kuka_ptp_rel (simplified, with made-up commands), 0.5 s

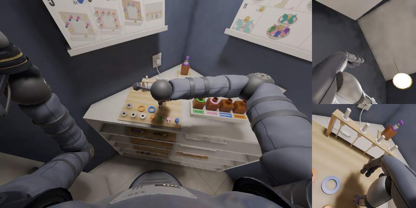R joints 82 24 -90 117 -133 104 -71, 483 -55 947, 0 0 -100, 94 -34 0, 50, tips 15 15 125, 23 79 126, 6 79 125, -10 41 66, -22 39 60. L joints 31 13 7 141 -24 1 105, 344 219 1435, 33 -63 70, 21 -68 -71, 96, tips 15 12 123, 21 -106 124, 4 -106 125, -13 -107 122, -28 -104 102. Torso joints 686. Camera 126 -3 1391, 62 -3 -78, -4 -100 0

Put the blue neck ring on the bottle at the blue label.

R: PTP_REL {A1 1.83, A2 -11.89, A3 -7.69, A4 -10.05, A5 3.16, A6 -1.40, A7 11.97}
R: GRIP(49.9)
L: PTP_REL {A1 -1.72, A2 -1.13, A3 0.43, A4 0.26, A5 -2.21, A6 1.73, A7 1.68}
SET_torso({t1 8.0})
